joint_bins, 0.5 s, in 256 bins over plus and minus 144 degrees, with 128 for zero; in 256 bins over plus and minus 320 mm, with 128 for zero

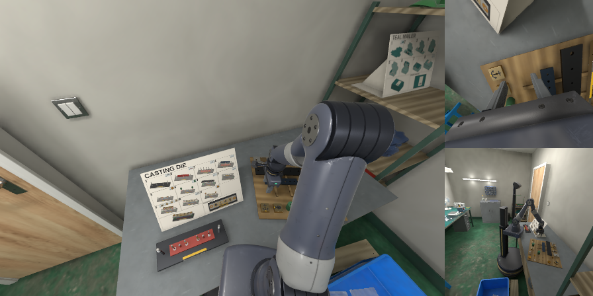R joints -1 34 104 1 42 -99, 440 7 114, -1 1 -100, 99 15 0, 52. Torso joints 537. Base. Head 9 45. Camera 22 166 765, 70 11 -71, 16 -99 0

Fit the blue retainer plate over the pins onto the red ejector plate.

138 139 111 128 134 119 120 128 128 128 128 128 128
